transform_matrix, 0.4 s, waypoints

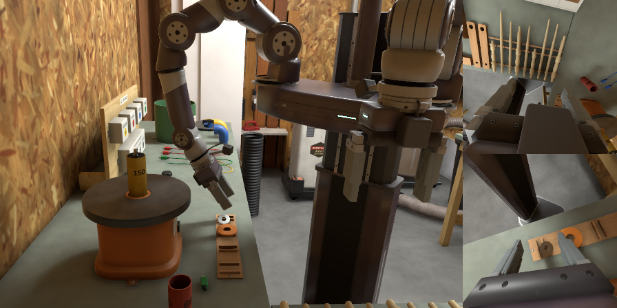R 181 -245 78, -34 44 -83, 80 60 0, 70. L 387 246 334, 1 0 -100, 71 -70 0, 94. Base. Camera 882 388 541, -71 -63 -32, -67 74 3
right matrix: -0.501 0.797 -0.337 0.181 0.664 0.604 0.440 -0.245 0.555 -0.003 -0.832 0.078; gripper: 0.070
left matrix: 0.704 0.711 0.006 0.387 0.711 -0.704 0.003 0.246 0.006 0.003 -1.000 0.334; gripper: 0.094
base: 0.000 0.000 0.000

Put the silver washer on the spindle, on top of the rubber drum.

right matrix: -0.481 0.815 -0.324 0.180 0.683 0.580 0.444 -0.244 0.550 -0.008 -0.835 0.074
left matrix: 0.704 0.711 0.006 0.388 0.711 -0.704 0.002 0.248 0.005 0.003 -1.000 0.334
